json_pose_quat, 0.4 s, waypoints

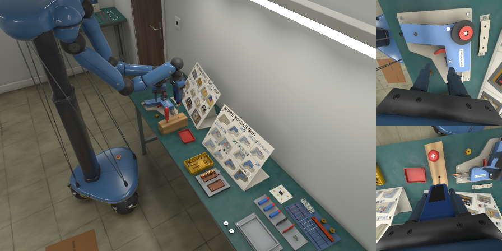R 580 -106 258, 0 0 -100, -40 91 0, 46. L 473 75 104, -1 -1 -100, 100 0 -1, 40. Base. Camera 403 -1487 1289, 13 72 -68, 99 -17 1
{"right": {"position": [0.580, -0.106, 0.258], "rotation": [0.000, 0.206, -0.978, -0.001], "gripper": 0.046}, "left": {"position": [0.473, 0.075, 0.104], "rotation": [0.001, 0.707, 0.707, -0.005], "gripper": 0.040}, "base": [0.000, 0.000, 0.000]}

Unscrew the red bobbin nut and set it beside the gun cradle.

{"right": {"position": [0.580, -0.106, 0.260], "rotation": [-0.001, 0.206, -0.978, 0.000], "gripper": 0.036}, "left": {"position": [0.498, 0.130, 0.110], "rotation": [0.001, 0.906, 0.423, -0.002]}}
